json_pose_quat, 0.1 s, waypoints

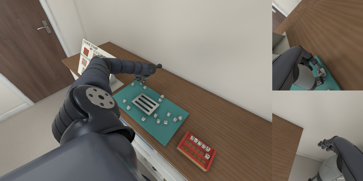R 486 -199 470, 0 0 -100, 100 0 0, 96, tips 15 -12 123, 21 106 124, 4 106 125, -13 107 122, -28 104 102. L 474 618 33, 0 0 -100, 5 -100 0, 10, tips 15 -29 124, 15 -65 126, 6 -44 74, -10 -40 66, -22 -39 60. Base. Head 59 47. Camera 92 68 651, 35 58 -73, 85 -52 0
{"right": {"position": [0.486, -0.199, 0.470], "rotation": [0.000, -0.708, -0.707, 0.000], "gripper": 0.096, "thumb": [0.015, -0.012, 0.123], "index": [0.021, 0.106, 0.124], "middle": [0.004, 0.106, 0.125], "ring": [-0.013, 0.107, 0.122], "little": [-0.028, 0.104, 0.102]}, "left": {"position": [0.474, 0.618, 0.033], "rotation": [0.002, -1.000, -0.023, 0.000], "gripper": 0.010, "thumb": [0.015, -0.029, 0.124], "index": [0.015, -0.065, 0.126], "middle": [0.006, -0.044, 0.074], "ring": [-0.010, -0.040, 0.066], "little": [-0.022, -0.039, 0.060]}, "base": [0.000, 0.000, 0.000], "head": [1.025, 0.823]}

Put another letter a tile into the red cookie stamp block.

{"right": {"position": [0.486, -0.198, 0.471]}, "left": {"position": [0.473, 0.617, 0.029], "rotation": [0.002, -1.000, -0.023, -0.001], "thumb": [0.015, -0.030, 0.124], "index": [0.015, -0.064, 0.126], "middle": [0.006, -0.043, 0.074], "ring": [-0.010, -0.040, 0.065], "little": [-0.021, -0.039, 0.059]}, "base": [0.000, 0.000, 0.001], "head": [1.009, 0.820]}
